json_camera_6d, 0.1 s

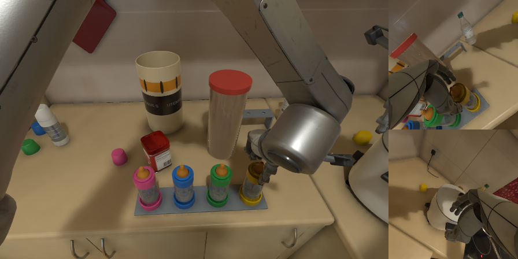R 429 -8 400, 0 74 67, 100 -6 7, 49, tips 13 18 134, 26 84 135, 7 84 135, -11 44 71. L 169 95 482, 1 74 67, -5 67 -74, 62, tips 12 -12 134, 25 -90 135, 6 -89 135, -11 -43 71. Base. Head 10 42. Camera 547, 0 -74 -67
{"right": {"position": [0.429, -0.008, 0.400], "rotation": [-0.096, -0.668, 0.738, 0.995, -0.064, 0.071], "gripper": 0.049, "thumb": [0.013, 0.018, 0.134], "index": [0.026, 0.084, 0.135], "middle": [0.007, 0.084, 0.135], "ring": [-0.011, 0.044, 0.071]}, "left": {"position": [0.169, 0.095, 0.482], "rotation": [0.999, 0.029, -0.040, -0.049, 0.673, -0.738], "gripper": 0.062, "thumb": [0.012, -0.012, 0.134], "index": [0.025, -0.090, 0.135], "middle": [0.006, -0.089, 0.135], "ring": [-0.011, -0.043, 0.071]}, "base": [0.000, 0.000, 0.000], "head": [0.166, 0.734]}

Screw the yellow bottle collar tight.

{"right": {"position": [0.430, -0.007, 0.399], "rotation": [-0.096, -0.669, 0.737, 0.995, -0.063, 0.072], "gripper": 0.049, "thumb": [0.013, 0.018, 0.134], "index": [0.026, 0.084, 0.135], "middle": [0.007, 0.084, 0.135], "ring": [-0.011, 0.044, 0.071]}, "left": {"position": [0.170, 0.095, 0.481], "rotation": [0.998, 0.035, -0.043, -0.055, 0.674, -0.737], "gripper": 0.058, "thumb": [0.013, -0.014, 0.134], "index": [0.025, -0.086, 0.135], "middle": [0.006, -0.086, 0.135], "ring": [-0.011, -0.043, 0.071]}, "base": [0.000, 0.000, -0.001], "head": [0.166, 0.734]}
